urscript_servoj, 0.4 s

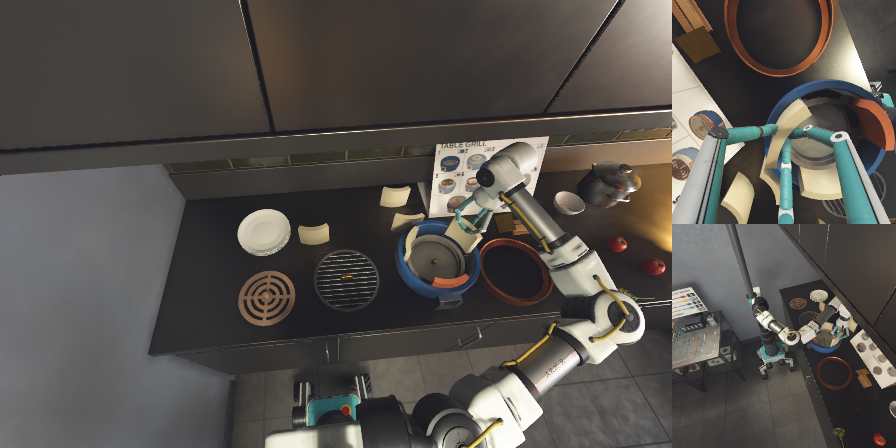R joints 111 69 -92 95 98 -104 -93, 545 -489 1074, -1 1 -100, -50 87 1, 8, tips 0 -16 198, 4 7 196, -4 7 196. Torso joints 339. Base. Head -6 56. Camera 87 -19 1852, 55 -5 -83, -10 -100 -1
servoj([1.9295, 1.2112, -1.6025, 1.6629, 1.7099, -1.8220, -1.6261])
rq_move(244)
set_thumb([0.000, -0.016, 0.198])
set_index([0.004, 0.007, 0.196])
set_middle([-0.004, 0.007, 0.196])
set_torso([0.339])
set_base([0.000, 0.000, 0.0000])
set_head([-0.0998, 0.9796])

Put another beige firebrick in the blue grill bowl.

servoj([1.9156, 1.2232, -1.6101, 1.7061, 1.6752, -1.8040, -1.6129])
rq_move(207)
set_thumb([0.000, 0.015, 0.185])
set_index([-0.024, -0.014, 0.179])
set_middle([0.023, -0.013, 0.179])
set_head([-0.0982, 0.9780])
